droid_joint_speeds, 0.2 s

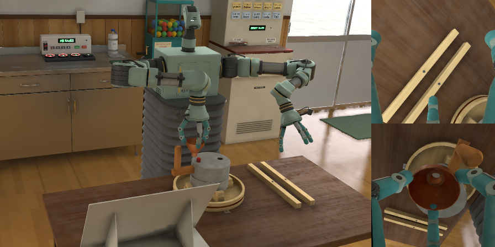R joints 104 37 -97 107 -118 105 48, 498 -165 265, 10 -1 -99, -97 21 -10, 65, tips 0 -40 147, 37 21 146, -34 20 146. L joints 98 65 -108 129 -157 90 31, 503 337 200, 56 15 -82, 81 -29 50, 142, tips 0 82 146, 71 -41 147, -71 -41 147. Torso joints 367. Base. Camera 1941 -907 958, -84 40 -36, 41 91 7

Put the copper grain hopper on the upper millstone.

[-0.06, -0.44, 0.12, 0.07, -0.03, 0.05, 0.50, 0.65, 0.000, 0.000, 0.000, 0.000, 0.000, 0.000, 0.000, 0.000, 0.000, 0.00, 0.00, 0.00, 0.00, 0.00, 0.00, 0.00, 0.00, 0.000, 0.000, 0.000, 0.000, 0.000, 0.000, 0.000, 0.000, 0.000, 0.000, 0.000, 0.000, 0.00]
